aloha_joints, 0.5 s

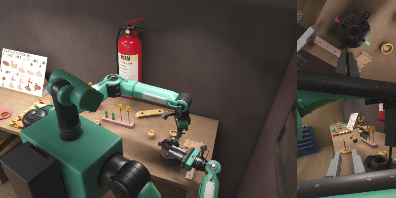R joints 1 43 1 115 -49 75 -70, 438 -229 188, -2 100 0, 100 2 1, 24. L joints 96 -11 -90 70 -85 90 -149, 541 -208 202, 0 0 -100, 77 64 0, 4. Torso joints 659. Base. Camera -334 -578 1085, 68 44 -58, 56 -83 3
[1.667, -0.185, -1.573, 1.227, -1.481, 1.578, -2.608, 0.04, 0.020, 0.755, 0.022, 2.006, -0.855, 1.308, -1.221, 0.22, 0.659, 0.000, 0.000, 0.000]

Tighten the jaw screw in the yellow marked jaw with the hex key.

[1.686, -0.185, -1.576, 1.227, -1.465, 1.577, -2.167, 0.00, 0.020, 0.755, 0.022, 2.007, -0.855, 1.307, -1.221, 0.22, 0.659, 0.000, 0.000, 0.000]
